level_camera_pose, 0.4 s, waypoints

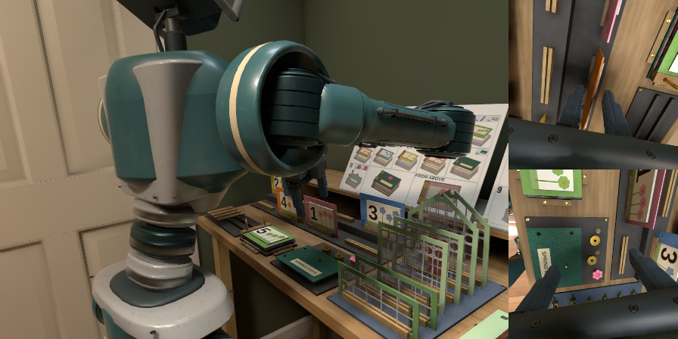R 129 259 799, 18 97 18, 68 -25 69, 94. L 102 305 1074, 4 100 2, -86 4 -51, 26. Base. Camera 409, -2 20 98, 100 7 0
R532565450518597518568475569094 L526576518504600502414504449026 B500500500

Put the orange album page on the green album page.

R532565450518597518568474569094 L526583519504600502414504449000
